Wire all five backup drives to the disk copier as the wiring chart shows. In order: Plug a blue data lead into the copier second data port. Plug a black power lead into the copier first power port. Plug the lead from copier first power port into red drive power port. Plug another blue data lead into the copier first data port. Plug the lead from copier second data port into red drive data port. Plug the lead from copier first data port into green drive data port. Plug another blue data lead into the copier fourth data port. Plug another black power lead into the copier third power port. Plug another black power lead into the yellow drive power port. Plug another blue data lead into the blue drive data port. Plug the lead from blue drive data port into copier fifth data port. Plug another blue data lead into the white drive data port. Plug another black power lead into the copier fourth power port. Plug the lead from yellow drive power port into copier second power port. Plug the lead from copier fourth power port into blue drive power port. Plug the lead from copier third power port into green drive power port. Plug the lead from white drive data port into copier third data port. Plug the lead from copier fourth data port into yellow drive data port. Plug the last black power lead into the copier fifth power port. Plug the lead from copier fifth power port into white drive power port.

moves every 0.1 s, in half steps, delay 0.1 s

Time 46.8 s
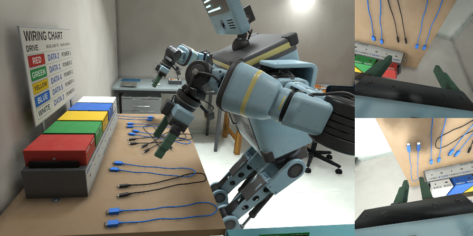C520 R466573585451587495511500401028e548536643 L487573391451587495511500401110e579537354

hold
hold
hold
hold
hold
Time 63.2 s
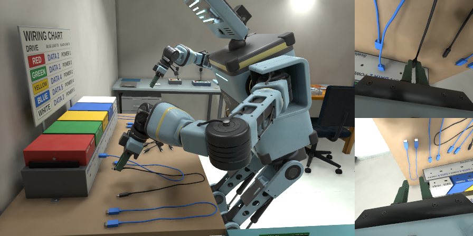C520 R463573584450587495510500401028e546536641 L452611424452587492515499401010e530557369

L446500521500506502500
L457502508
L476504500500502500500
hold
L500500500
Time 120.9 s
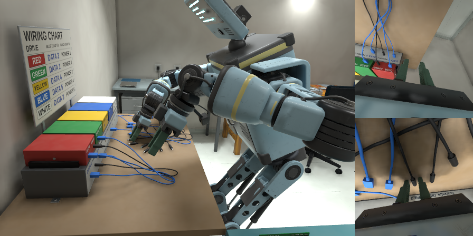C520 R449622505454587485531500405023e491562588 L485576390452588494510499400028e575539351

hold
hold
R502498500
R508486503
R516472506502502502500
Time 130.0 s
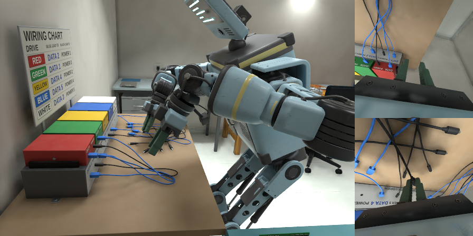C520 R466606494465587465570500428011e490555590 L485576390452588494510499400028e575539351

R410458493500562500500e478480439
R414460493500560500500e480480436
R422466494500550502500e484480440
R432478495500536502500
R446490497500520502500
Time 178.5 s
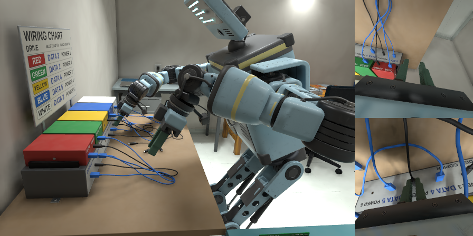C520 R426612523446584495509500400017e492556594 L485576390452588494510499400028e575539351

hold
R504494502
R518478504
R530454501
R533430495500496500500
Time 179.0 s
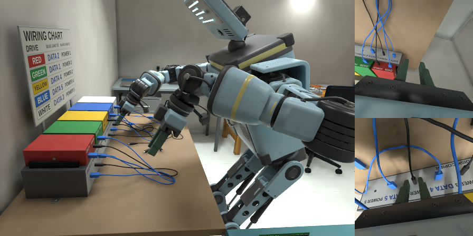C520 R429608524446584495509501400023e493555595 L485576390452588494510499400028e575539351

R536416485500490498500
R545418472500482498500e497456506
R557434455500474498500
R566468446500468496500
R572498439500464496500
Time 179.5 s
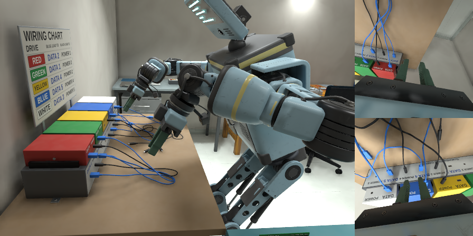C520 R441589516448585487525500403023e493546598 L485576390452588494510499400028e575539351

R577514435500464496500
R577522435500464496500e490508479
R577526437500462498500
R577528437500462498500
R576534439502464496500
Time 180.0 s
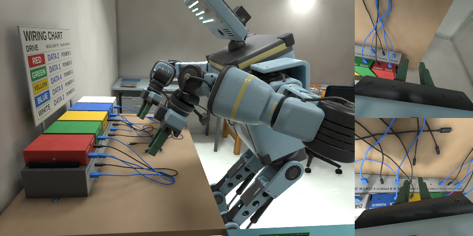C520 R462593499458586471557500418023e490548593 L485576390452588494510499400028e575539351

R570542439502466498500
R560550442500468498500
R539558448500476498500e494528461
R506568456500488498500
R481566466
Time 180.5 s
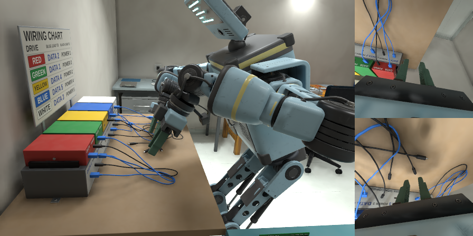C520 R477605485468587462576499435023e488556583 L485576390452588494510499400028e575539351

R478556476
R485536484
R495516491
hold
hold
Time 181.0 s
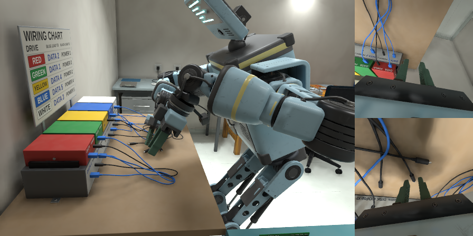C520 R473617478469587462577499436023e488563577 L485576390452588494510499400028e575539351

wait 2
R492508497500496502500
R486518495500494502500
R488522495
R494520495
R498516496
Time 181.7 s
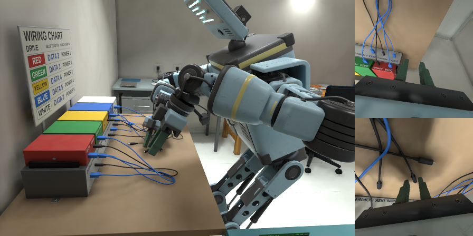C520 R471620478470587461579500438023e488564577 L485576390452588494510499400028e575539351

R500510498500500500477
hold
hold
hold
R502498500
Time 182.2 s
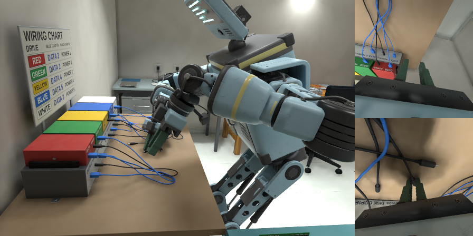C520 R471622477469587461579500438011e489565576 L485576390452588494510499400028e575539351

R507484507
R512464517e496474520
R519442528
R523428530
R512426521500508500500
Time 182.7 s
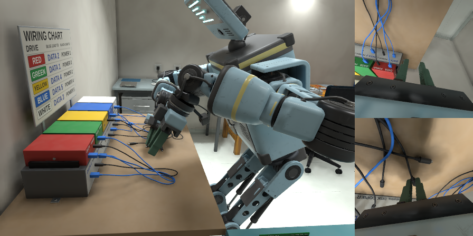C520 R473615481469587461579500438011e488561580 L485576390452588494510499400028e575539351

R489432505500520500500
R456450477500536500500e483470454
R430466453502546500500
R417472441502552500500
R415474441500554500500
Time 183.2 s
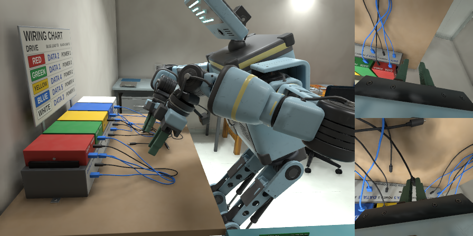C520 R467599478461587470562500421011e485552573 L485576390452588494510499400028e575539351

R415474441500554502500
R419480444500552502500e503480394
R432514453500542502500e509494406
R449550465500530502500
R464574478500518502500
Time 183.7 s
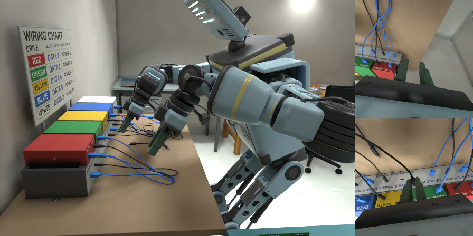C520 R446596464452587491519501402011e485549546 L485576390452588494510499400028e575539351

R473576491498508500500
R470556495498502500500
R468528495
R480510498
R494504499
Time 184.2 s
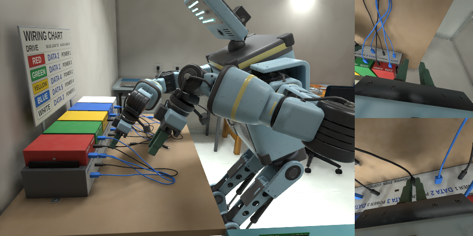C520 R438610461451587495510500400011e488557537 L485576390452588494510499400028e575539351

hold
hold
hold
hold
hold
R496500498
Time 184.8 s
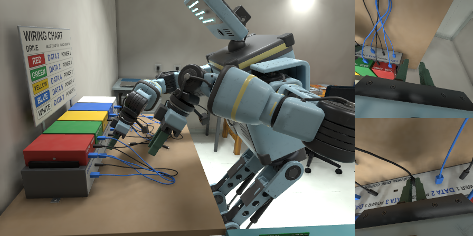C520 R436611461451587495510500401011e488557537 L485576390452588494510499400028e575539351

R492500495
R490500495
R488500499
R488500499
R486500499
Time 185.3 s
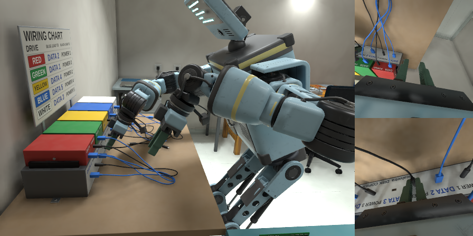C520 R434611460451587495510500401011e489557535 L485576390452588494510499400028e575539351

R484500498
R482500498
R480500498
R476500498
R474502497
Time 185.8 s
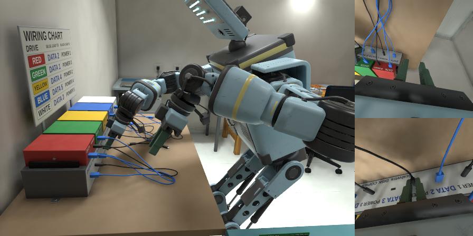C520 R433611460452588496510501401011e489557533 L486576390452587494510499400028e575539351

R476500498
hold
R496502498500500500500
R496502500500500504500
hold
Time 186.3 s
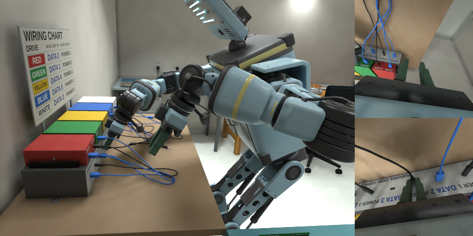C520 R432611460453588496510501400011e490557532 L486576390452588494510499400028e575539351

hold
hold
hold
R498500500498500504500
R502500500
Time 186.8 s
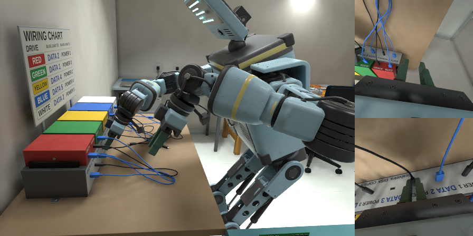C520 R432611460452588496510501400011e489557533 L485576390452588494510499400028e575539351

hold
hold
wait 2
R502500500500500500512
hold
hold
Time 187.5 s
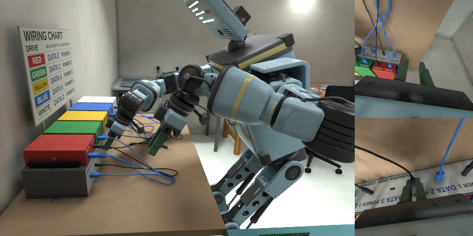C520 R432611460451587495510500401016e489557534 L485576390452588494510499400028e575539351

hold
R506492501
R518476502
R528456505500494500500
R535436512502480500500
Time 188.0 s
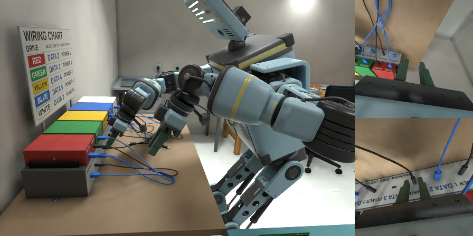C520 R435608460451587495511500401023e488556535 L485576390452588494510499400028e575539351

R540438520502462500500e479470570
R545458529500440500500e480480595
R549478535500426498500e487494605
R551484537500422498500e494498600
R553490535500422498500
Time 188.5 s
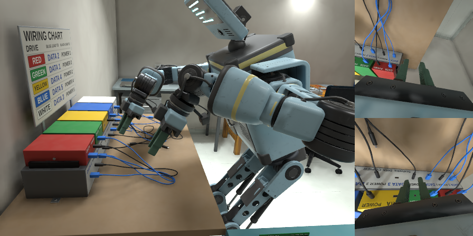C520 R447596467459587472556500417023e484551555 L485576390452588494510499400028e575539351

R553496533500422500500
R553504535500420500500
R551514535500420498500
R551518535500422498500
R551520535500422500500
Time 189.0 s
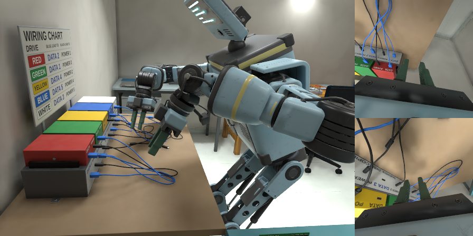C520 R461596476489587452597500476023e486553576 L485576390452588494510499400028e575539351

R551520535500422500500e509512527
R551520535500422500500e508510517
R551520535500422500500e505512507
R551520537500422500500e502514498
R551522537500422498500e501514492
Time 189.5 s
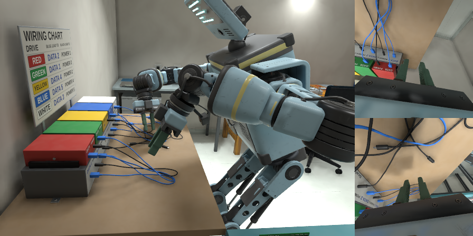C520 R475602486524587456588500547023e488557583 L485576390452588494510499400028e575539351

R549520535500424500500e498510484
R548534523500438500500e500514482
R544554502500464500500
R537560488500486500500
R525550486
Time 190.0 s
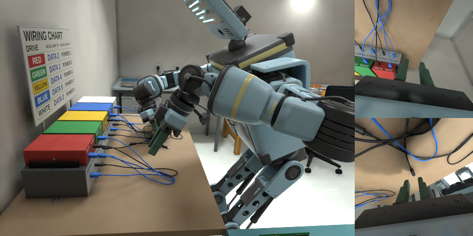C520 R488612491543586474553500585023e489562580 L485576390452588494510499400028e575539351

R515530491
R506512497
hold
hold
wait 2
R496508496500496500500
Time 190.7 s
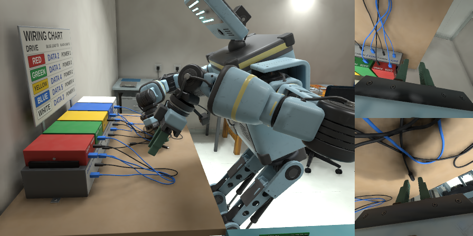C520 R490617489543586474553499585023e490566578 L485576390452588494510499400028e575539351

R495516491500492500500
R499520492
R502520496
R502516498
R502510498500500500477
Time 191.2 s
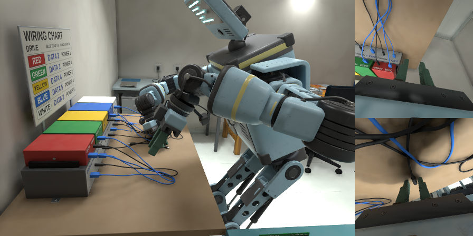C520 R490622488544586475550499587023e490568575 L485576390452588494510499400028e575539351

hold
hold
hold
R498498502
R491484507
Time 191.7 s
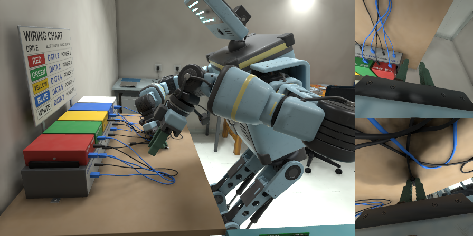C520 R490622487544586475550499587010e490569575 L485576390452588494510499400028e575539351

R481464512
R472442517e489464509
R464430520500502500500e487456513
R457430524500518500500
R455440528500538500500
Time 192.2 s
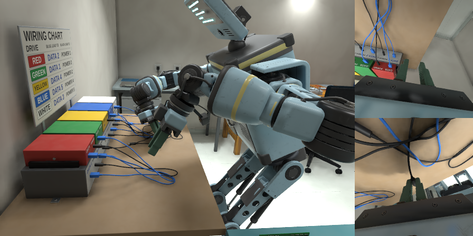C520 R483609492543586474552500585010e488562578 L485576390452588494510499400028e575539351

R453454531500558500500
R452468533500572500500
R450472533500578500500e525482571
R450472533500580500500e524476563
R450472533500580500500e523476555
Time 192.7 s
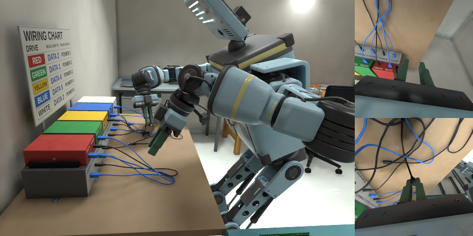C520 R470598500520587454592500540011e492556594 L485576390452588494510499400028e575539351

R450474533500580500500e521478546
R450472533500580500500e518476536
R450474535502580500500
R450478535502580500500
R450482533500580500500
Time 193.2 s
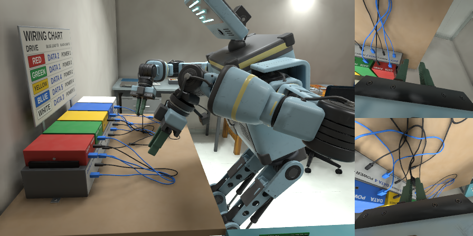C520 R456591510484587454594500467011e497550606 L485576390452588494510499400028e575539351

R450492535500582500500
R450500535500582500500e491492489
R450508535500582500500e486494480
R448510535500580500500e483502472
R449510531500570500500e481504468
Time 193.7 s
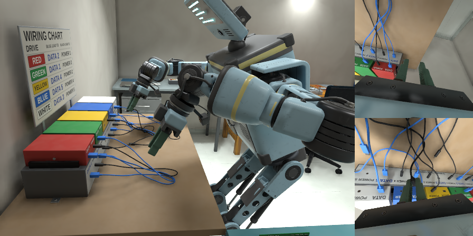C520 R443590520456587478545500411011e496548604 L485576390452588494510499400028e575539351

R451512525500558500500e481504466
R454510514500536500500e485504470
R462508502500516500500e490502479
R478506500
hold
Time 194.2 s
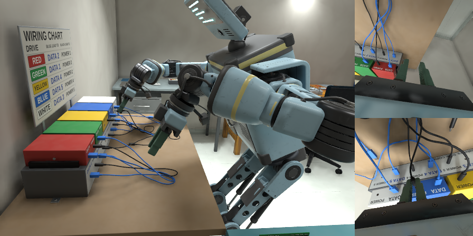C520 R431593524451587496510501400011e492549596 L485576390452588494510499400028e575539351

hold
hold
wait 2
R498500500500500502500
R494500499500500504500
R492500499
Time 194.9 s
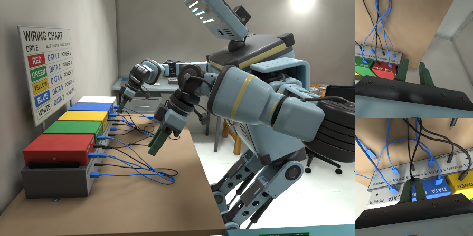C520 R430593524451587496510501400011e492549596 L485576390452588494510499400028e575539351

R492500499500500502500
R492500499500500502500
R492500499500500502500
R490500499
R490500499
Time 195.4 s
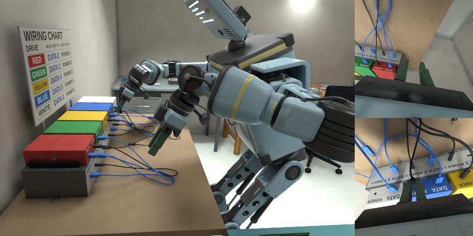C520 R428593524449586496510501400011e492549596 L485576390452588494510499400028e575539351

R488498499
R486498499
R484498498
R482498498
R480498498
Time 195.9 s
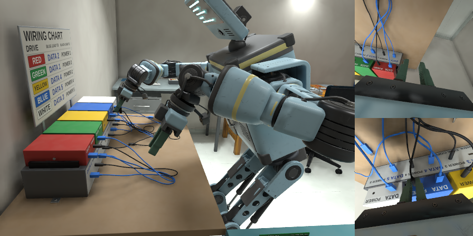C520 R427593524450586496510501400011e491549594 L486576390452588494510499400028e575539351

R476498498
R474498497
R476498498
hold
hold
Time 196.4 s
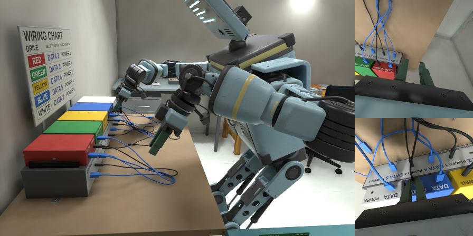C520 R426593523451587496510501400011e490549593 L486576390452587494510499400028e575539351

R496500500500500502500
hold
hold
hold
hold
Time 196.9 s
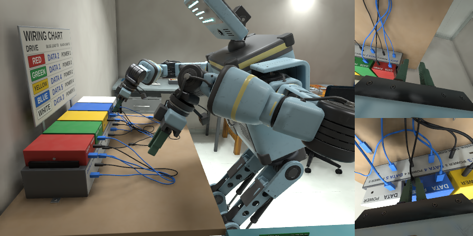C520 R426593523451587496510501400011e490549593 L485576390452588494510499400028e575539351

hold
R498498500497500506500
R500498500
R502498500
hold
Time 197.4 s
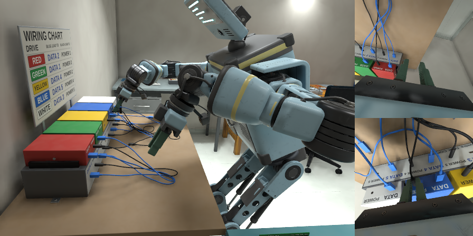C520 R426593523449586495510500400011e491550594 L485576390452588494510499400028e575539351

hold
R502498500500500500512
hold
hold
hold
R506494501
